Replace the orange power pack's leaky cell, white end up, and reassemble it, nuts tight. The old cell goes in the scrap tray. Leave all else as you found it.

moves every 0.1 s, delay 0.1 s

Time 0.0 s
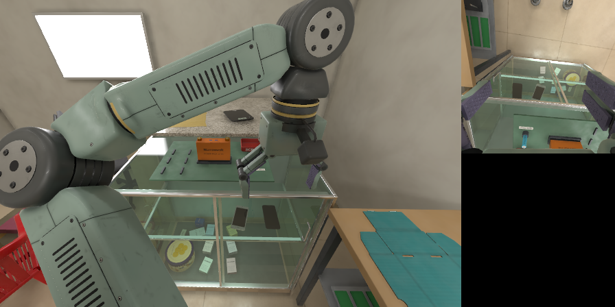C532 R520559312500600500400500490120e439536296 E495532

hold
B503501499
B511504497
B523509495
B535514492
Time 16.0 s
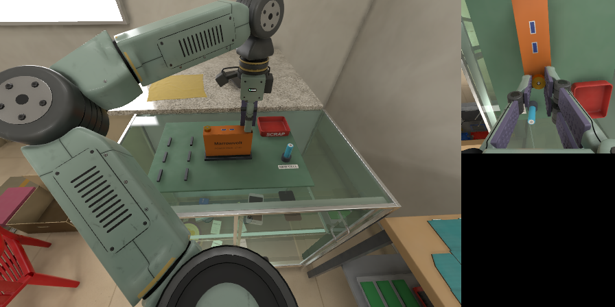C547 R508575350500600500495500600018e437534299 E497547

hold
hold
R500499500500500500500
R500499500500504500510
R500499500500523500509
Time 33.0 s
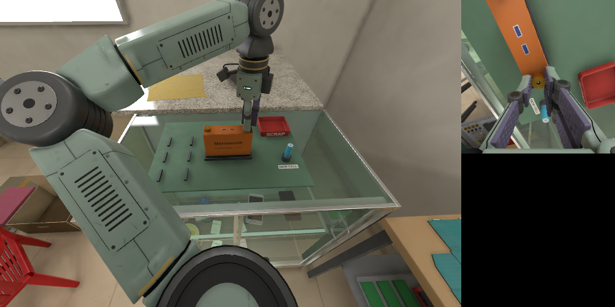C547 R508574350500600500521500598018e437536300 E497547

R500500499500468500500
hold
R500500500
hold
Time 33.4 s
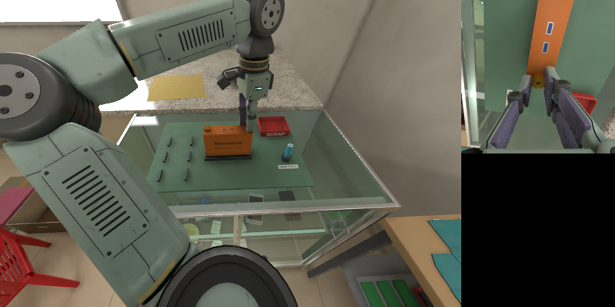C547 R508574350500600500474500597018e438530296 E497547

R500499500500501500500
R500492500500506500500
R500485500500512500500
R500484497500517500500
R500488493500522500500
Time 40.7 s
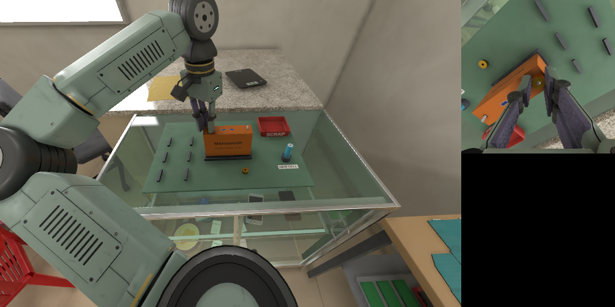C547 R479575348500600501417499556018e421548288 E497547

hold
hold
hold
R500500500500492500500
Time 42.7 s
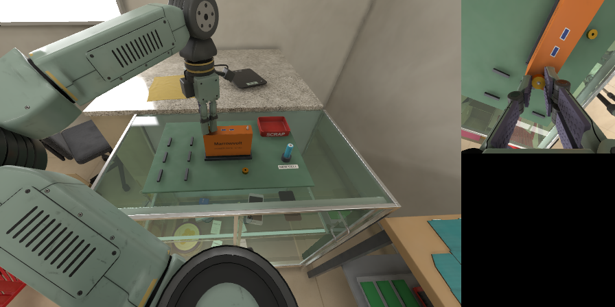C547 R479575348500600500559500419017e424536281 E497547

R500500500500444500500e499501500
R501500500500445500500e499501500
R501500500500445500500e500500500
R501500500500445500500e500501500
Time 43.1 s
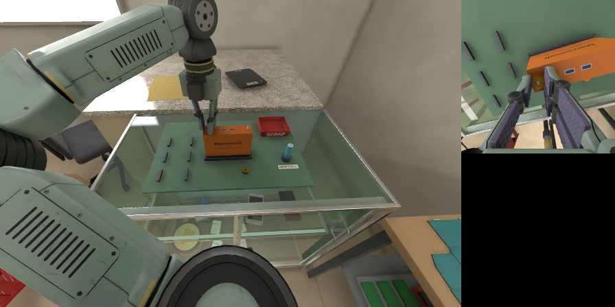C547 R479575348500600500599500487017e424536280 E497547

R501500500500445500500e499501500
R501500500500444500500e500500500
R501500500500444500500e500500500
R501500500500444500500e500501500
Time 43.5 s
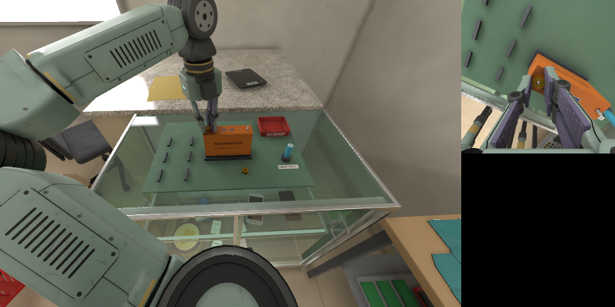C547 R479575348500600500578500563017e424536280 E497547

R501500500500445500500e501497498
R501500500500446500500e500499500
R501500501500445500500e501497499
R500500501500445500500e501497499
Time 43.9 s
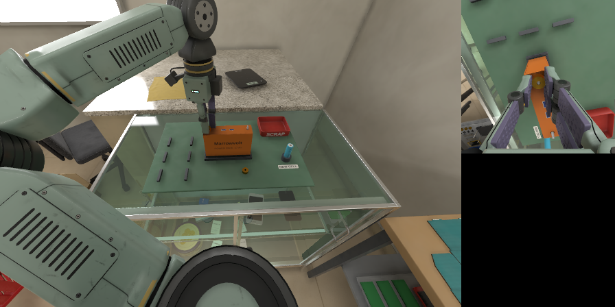C547 R479575348500600500508500600017e423536280 E497547

R500500501500448500500
R500500500500467500500
R500500500501487500500
Re500502501
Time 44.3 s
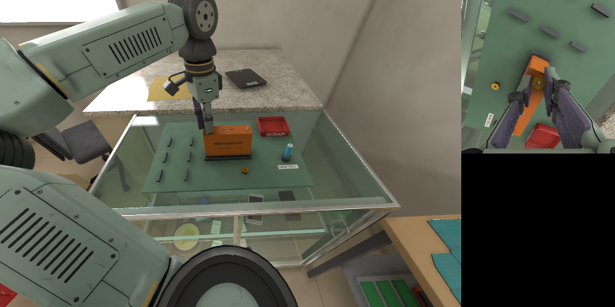C547 R479575348500600500451500587017e425532278 E497547

R500500501500500500500
hold
hold
R500500500501523500510
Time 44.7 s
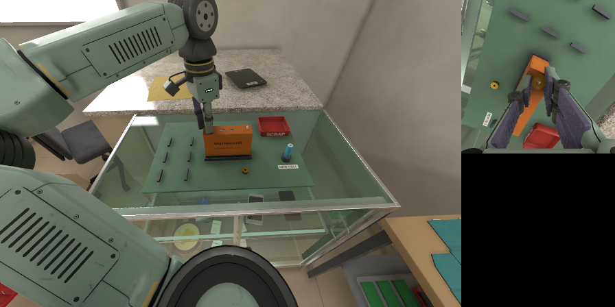C547 R479575348500600500450500587017e425532278 E497547

R500500500501546500500e492525514
R500500500500557500500
R500500500500557500500
R500500500500557500500e498515510
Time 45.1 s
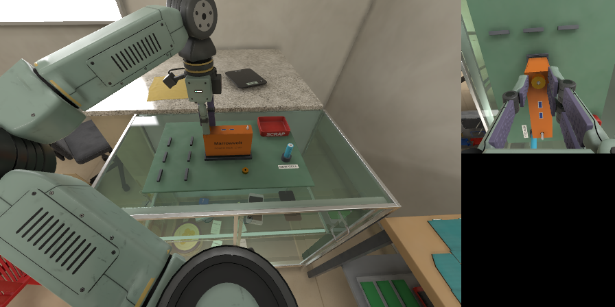C547 R479575348501600500512500599028e422540282 E497547

R500500500500556501500e499508506
R500500500500557501500e500501502
R501500500500557500500e500501501
R500500500500556500500e500500500
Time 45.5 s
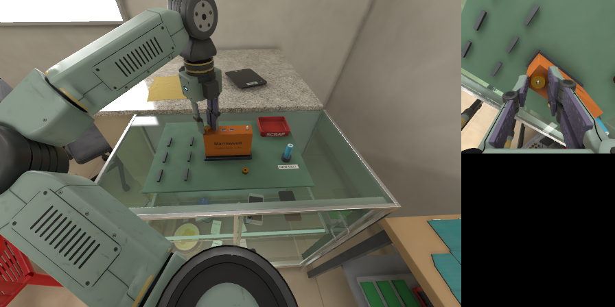C547 R479575348500600500582500558028e422545285 E497547

R500500500500556500500e501496498
R500500500500556500500e500498499
R500500500500558500500e500500500
R500501500500557500500e500500500
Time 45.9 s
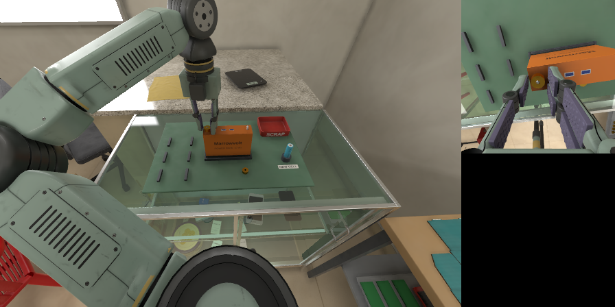C547 R479575348500600500598500479028e422544285 E497547

R500501500500557500500e500502501
R500500500500557500500e500500500
R500500500500556500500e500501501
R500500500500557500500e500501501
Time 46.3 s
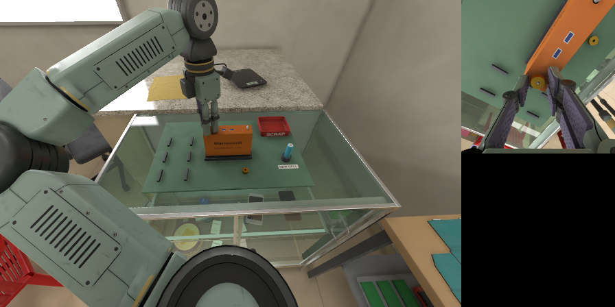C547 R479575348500600500541500409028e422545286 E497547

R500500500500557500500e500500500
R500500500500558500500e500499499
R500500500500558500500e500498498
R500500500500556500500e500497498
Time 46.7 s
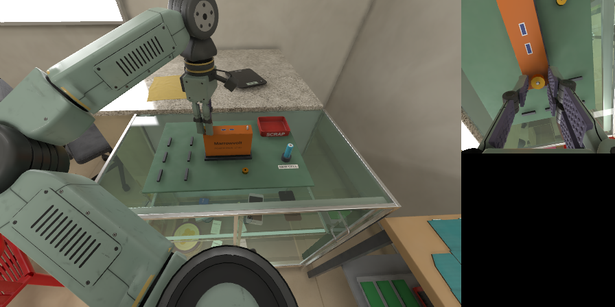C547 R479575348500600500470500405028e422545286 E497547

R500500500500556500500e500501501
R500500500500556500500e500500500
R500500500500557500500e500502501
R500499500500557500500e500500500
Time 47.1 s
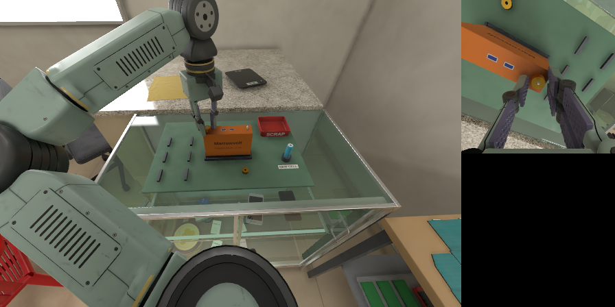C547 R479575348500600500409500457028e422544285 E497547

R500500500500557500488e499505503
R500500500500556500500e499504502
R500500500500549500500
R500500500500512500500e500498498
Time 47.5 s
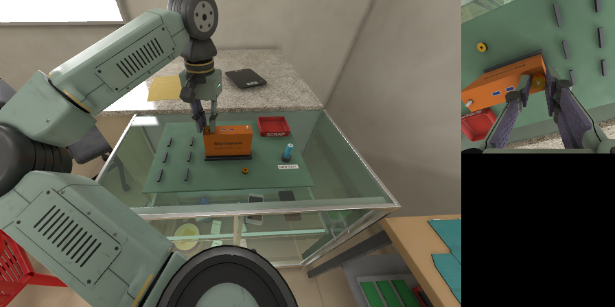C547 R479575348500600500407500537019e422546286 E497547

R500500500500469500500
R500500500500448501500
R500500500500443500497e504481489
R500500500500443500497
